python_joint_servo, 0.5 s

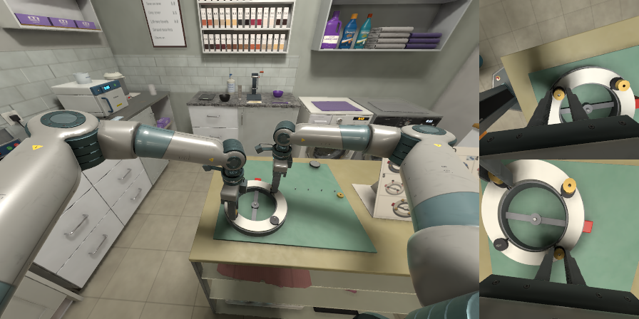R joints 92 52 -96 109 -91 85 -8, 573 -297 906, 0 0 -100, 91 -42 0, 25. L joints 100 3 -105 101 -83 74 -19, 497 -96 904, 0 0 -100, 90 -43 0, 37. Torso joints 677. Base. Camera 141 -24 1417, 78 -20 -60, -26 -97 0
right.servo_j([1.599, 0.914, -1.678, 1.909, -1.588, 1.481, -0.142])
right.gripper.move(0.025)
left.servo_j([1.742, 0.052, -1.841, 1.769, -1.451, 1.287, -0.338])
left.gripper.move(0.037)
torso.move(0.677)
base.move(0.000, 0.000, 0.000)

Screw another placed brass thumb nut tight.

right.servo_j([1.598, 0.916, -1.677, 1.913, -1.589, 1.484, 1.131])
right.gripper.move(0.000)
left.servo_j([1.764, 0.045, -1.865, 1.771, -1.434, 1.260, 0.384])
